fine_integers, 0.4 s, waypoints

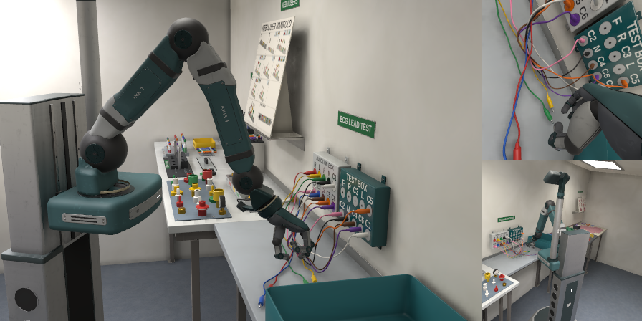R 535 43 66, 14 -31 -94, 86 51 -4, 12, tips 18 28 106, 17 66 108, 7 44 74. Base. Camera 652 -1091 575, -21 95 -22, 98 22 0
53461,4272,6593,14012,24848,-2936,1175,1750,2830,10619,1735,6602,10798,652,4407,7370,0,0,0

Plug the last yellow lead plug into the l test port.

54321,4491,2112,15043,24517,-2229,1186,1770,2787,10700,1723,6564,10809,651,4430,7386,2,2,0
